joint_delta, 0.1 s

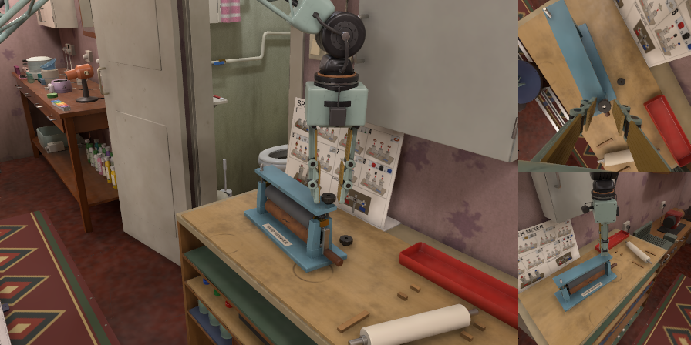R joints 34 48 75 0 57 -85, 802 -523 186, 0 0 -100, 77 -64 0, 42. Torso joints 164. Base. Camera 151 -1112 591, 56 73 -38, 79 -61 0

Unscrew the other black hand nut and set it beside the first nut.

R500500500499499701500
